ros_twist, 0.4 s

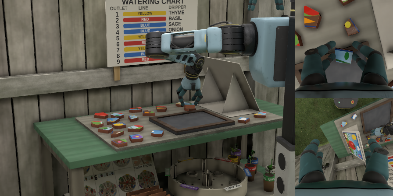R 442 -36 504, 0 0 -100, 0 100 0, 112, tips 19 -66 131, 19 66 131, -19 66 131, -19 -66 131. L 519 282 80, 39 2 -92, 3 -100 -1, 38, tips 19 27 131, 19 -27 131, -19 -29 132, -19 30 132. Base. Camera -1341 700 545, 97 -12 -23, -12 -99 -1

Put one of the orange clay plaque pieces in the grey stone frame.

right_twist: {linear: {x: 0.000, y: 0.000, z: 0.000}, angular: {x: 0.00, y: 0.00, z: 0.00}}
right_gripper: {position: 0.112}
right_thumb: {thumb_x: 0.000, thumb_y: 0.000, thumb_z: 0.000}
right_index: {index_x: 0.000, index_y: 0.000, index_z: 0.000}
right_middle: {middle_x: 0.000, middle_y: 0.000, middle_z: 0.000}
right_ring: {ring_x: 0.000, ring_y: 0.000, ring_z: 0.000}
left_twist: {linear: {x: -0.082, y: -0.118, z: 0.001}, angular: {x: -0.01, y: 0.01, z: -1.44}}
left_gripper: {position: 0.038}
left_thumb: {thumb_x: 0.000, thumb_y: 0.000, thumb_z: 0.000}
left_index: {index_x: 0.000, index_y: 0.000, index_z: 0.000}
left_middle: {middle_x: 0.000, middle_y: 0.006, middle_z: -0.002}
left_ring: {ring_x: 0.000, ring_y: -0.006, ring_z: -0.003}
cmd_vel: {linear: {x: 0.000, y: 0.000}, angular: {z: 0.000}}
